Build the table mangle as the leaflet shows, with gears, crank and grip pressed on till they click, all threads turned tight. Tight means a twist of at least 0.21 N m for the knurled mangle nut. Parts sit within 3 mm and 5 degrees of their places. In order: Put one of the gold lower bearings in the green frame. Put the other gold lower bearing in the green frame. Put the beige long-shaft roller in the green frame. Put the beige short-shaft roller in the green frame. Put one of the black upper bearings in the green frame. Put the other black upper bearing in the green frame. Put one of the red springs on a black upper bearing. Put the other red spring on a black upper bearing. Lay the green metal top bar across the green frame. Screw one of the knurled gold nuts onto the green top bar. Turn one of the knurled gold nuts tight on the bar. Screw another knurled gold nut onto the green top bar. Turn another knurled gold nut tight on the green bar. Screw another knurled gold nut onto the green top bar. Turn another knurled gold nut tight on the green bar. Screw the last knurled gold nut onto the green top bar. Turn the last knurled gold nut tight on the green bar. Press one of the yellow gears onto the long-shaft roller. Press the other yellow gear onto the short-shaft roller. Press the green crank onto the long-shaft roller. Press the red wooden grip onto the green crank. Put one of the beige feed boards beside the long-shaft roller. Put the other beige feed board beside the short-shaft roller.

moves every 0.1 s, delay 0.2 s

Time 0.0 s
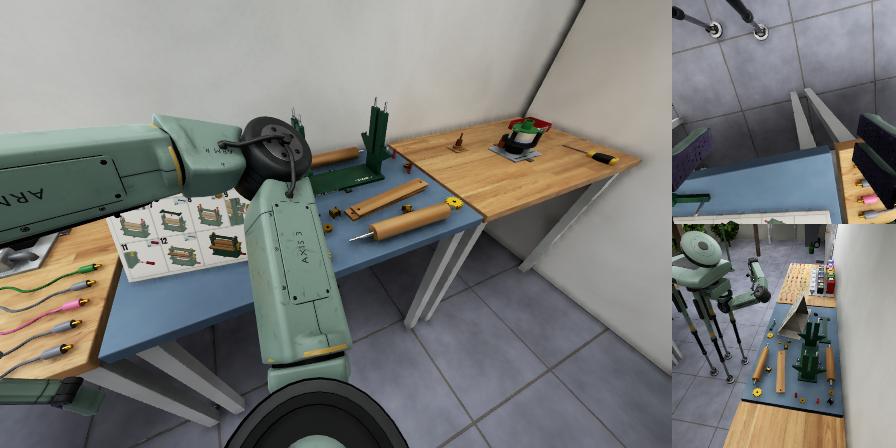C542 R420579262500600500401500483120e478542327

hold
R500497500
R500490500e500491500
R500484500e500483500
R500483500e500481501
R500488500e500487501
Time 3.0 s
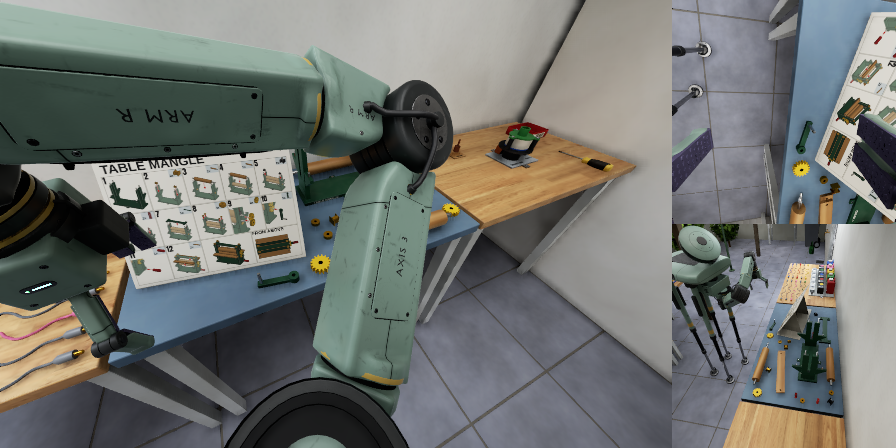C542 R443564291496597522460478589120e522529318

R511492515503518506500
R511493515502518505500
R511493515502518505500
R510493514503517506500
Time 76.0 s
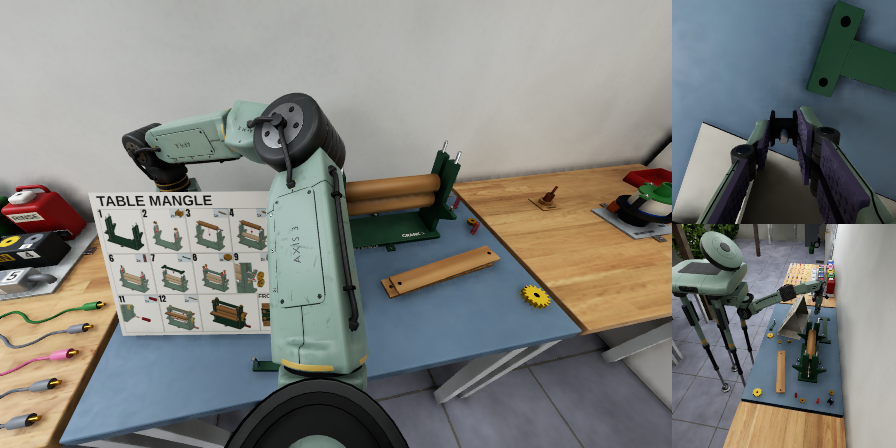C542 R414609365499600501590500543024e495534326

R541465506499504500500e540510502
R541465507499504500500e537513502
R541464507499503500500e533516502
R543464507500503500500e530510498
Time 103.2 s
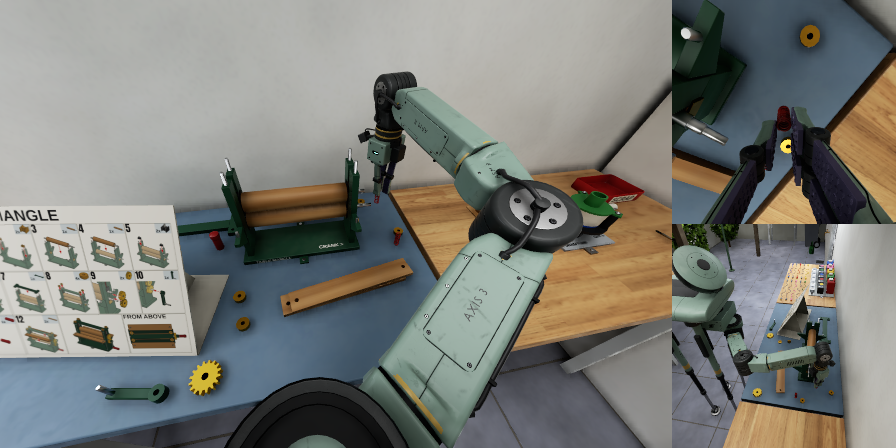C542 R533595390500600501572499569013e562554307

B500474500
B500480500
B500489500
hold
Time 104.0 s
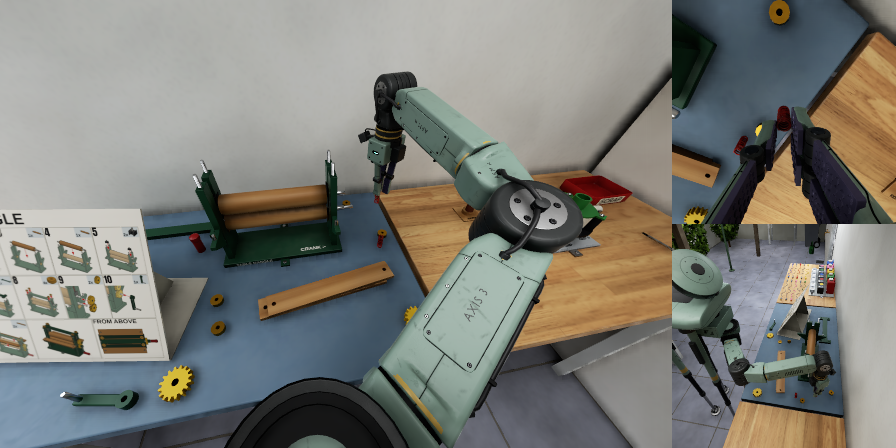C542 R533595390500600501572499569013e561554307

hold
B500501500
B500508500
B500517500
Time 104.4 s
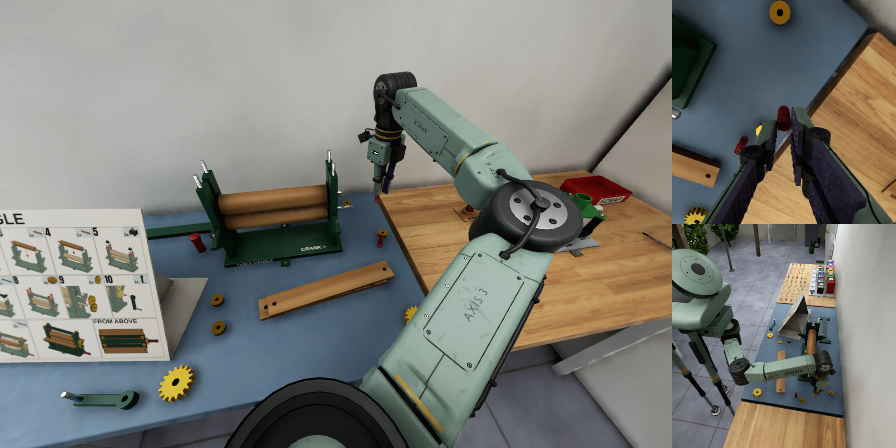C542 R533595390500600501572500569013e561554306

B500524500
B500527501
B500523501
B500513500
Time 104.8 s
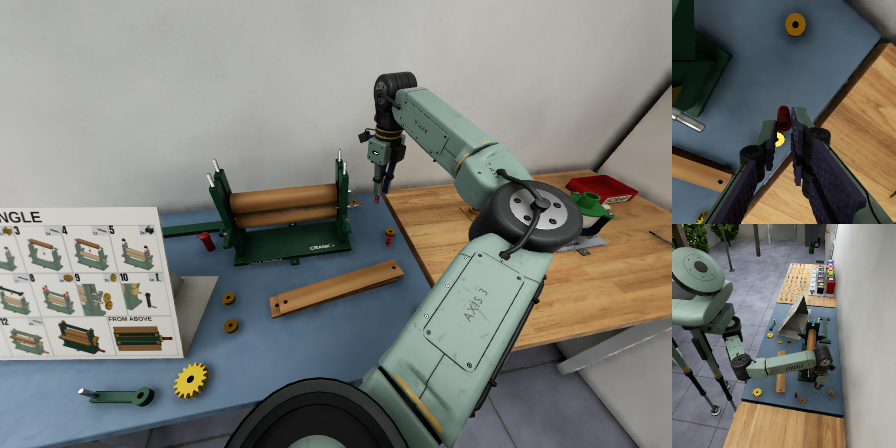C542 R533595390500600501572500569013e561554306

hold
hold
hold
hold
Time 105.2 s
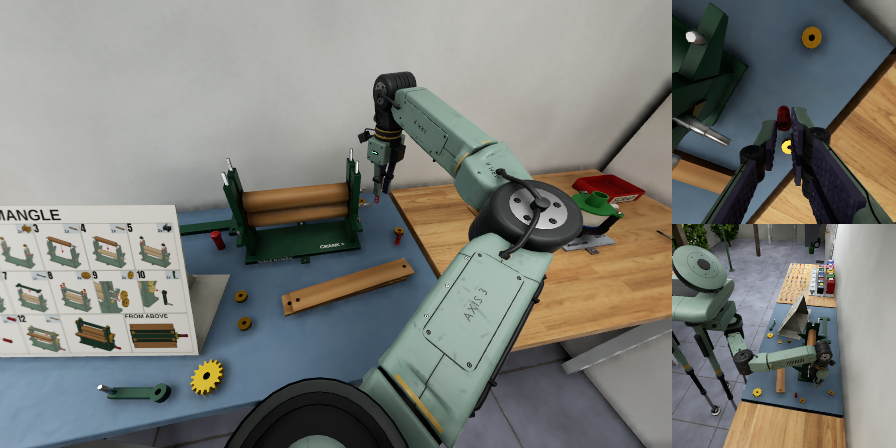C542 R533595390500600500572500569013e561554306

hold
hold
B500499500
B500494500
B500485500
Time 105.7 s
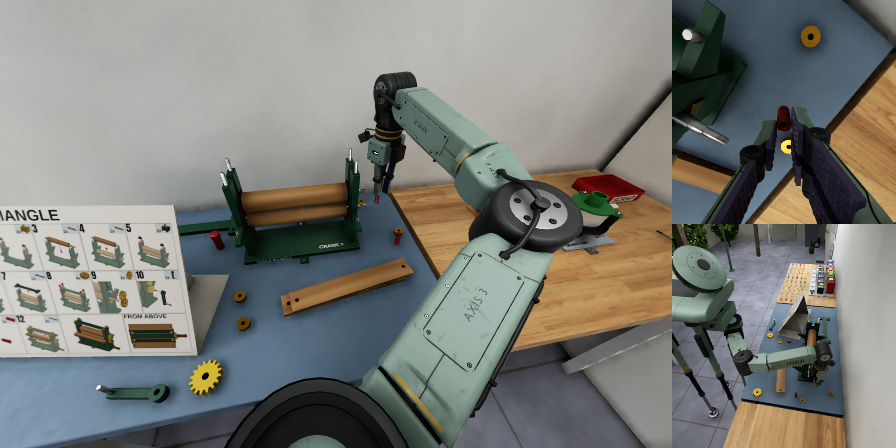C542 R533595390500600501572500569013e561554306

B500477500
B500474499
B500476499
B500484500
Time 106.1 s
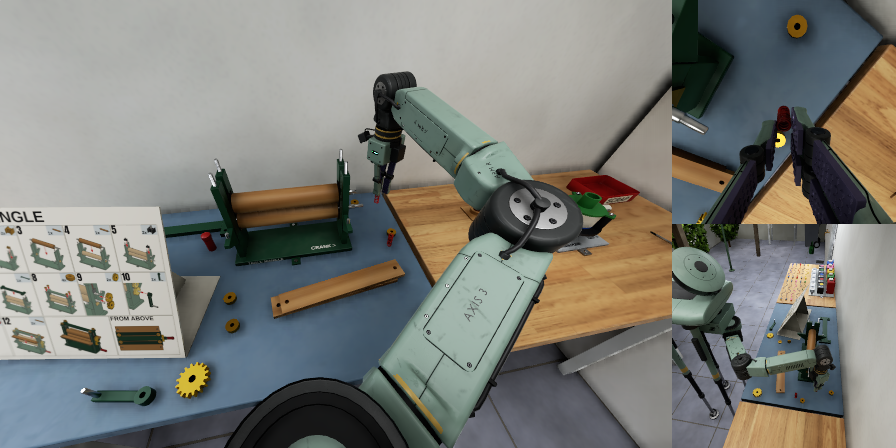C542 R533595390500600500572500569013e561554306

hold
hold
hold
hold
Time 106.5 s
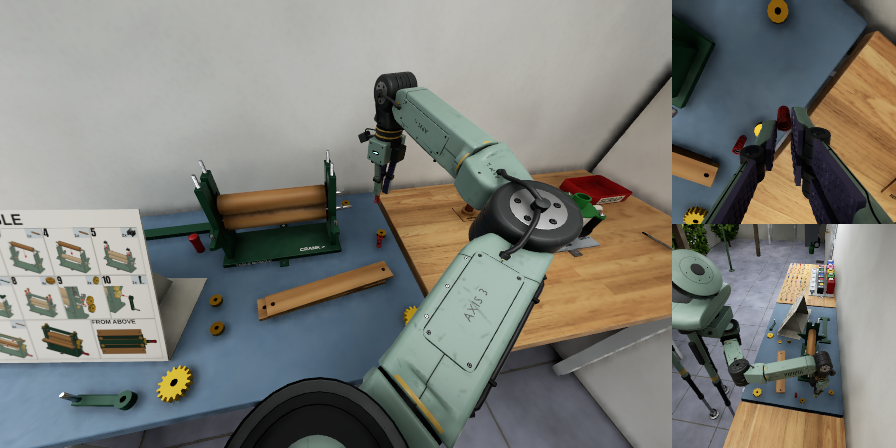C542 R533595390500600500572500569013e561554306

hold
hold
hold
B500504500
B500512500
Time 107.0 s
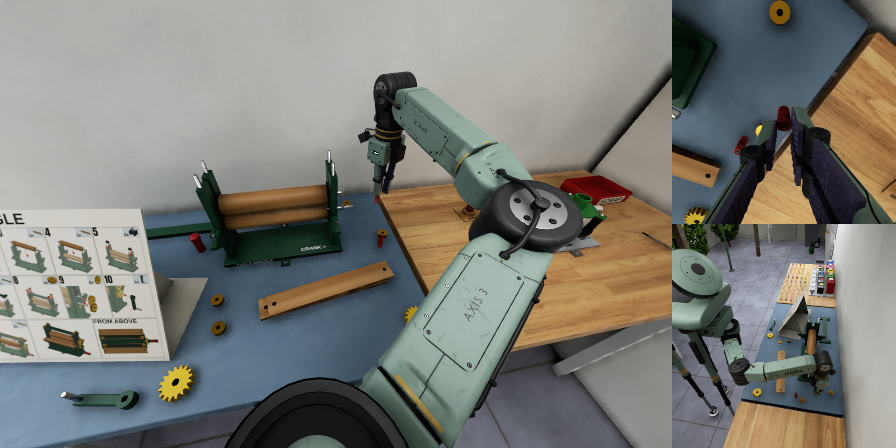C542 R533595390500600501572500569013e561554306

B500521500
B500526501
B500525501
B500518500
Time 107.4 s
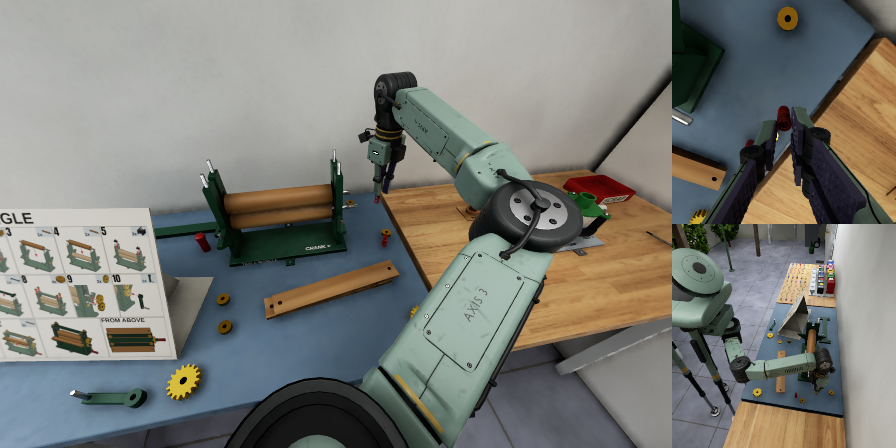C542 R533595390500600500572500569013e560554306

hold
hold
hold
hold
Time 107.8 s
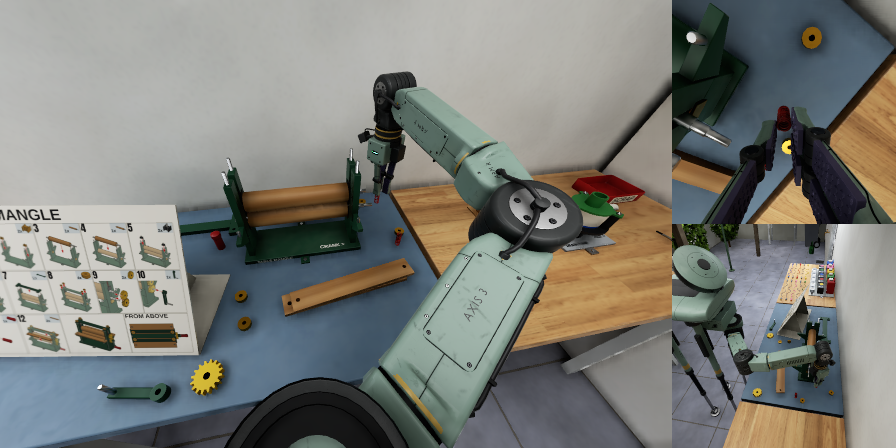C542 R533595390500600501572499569013e562554307

B500492500
B500481500
B500474500
B500473500
